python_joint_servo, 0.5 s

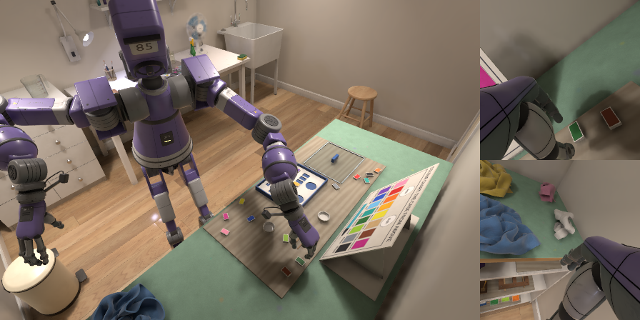R joints 85 116 -80 135 -123 52 -121, 312 -451 187, 0 0 -100, 91 -43 0, 96, tips 15 -12 123, 21 106 124, 4 106 125, -13 107 122. L joints 83 30 -72 61 41 -59 52, 669 213 61, -1 0 -100, -98 -22 1, 21, tips 15 -22 125, 15 -72 125, 7 -44 74, -10 -40 66. Torso joints 494. Base. Camera 967 -173 854, -66 37 -65, 51 86 -3
right.servo_j([1.478, 2.027, -1.396, 2.351, -2.142, 0.912, -2.104])
right.gripper.move(0.096)
right.move_thumb(0.015, -0.012, 0.123)
right.move_index(0.021, 0.106, 0.124)
right.move_middle(0.004, 0.106, 0.125)
right.move_ring(-0.013, 0.107, 0.122)
left.servo_j([1.443, 0.515, -1.255, 1.073, 0.710, -1.028, 0.900])
left.gripper.move(0.021)
left.move_thumb(0.015, -0.022, 0.125)
left.move_index(0.015, -0.072, 0.125)
left.move_middle(0.007, -0.044, 0.074)
left.move_ring(-0.010, -0.040, 0.066)
torso.move(0.494)
base.move(0.000, 0.000, 0.000)

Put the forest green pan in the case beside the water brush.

right.servo_j([1.478, 2.028, -1.397, 2.350, -2.141, 0.910, -2.105])
left.servo_j([1.444, 0.455, -1.254, 0.967, 0.707, -0.980, 0.871])
left.move_index(0.015, -0.071, 0.125)
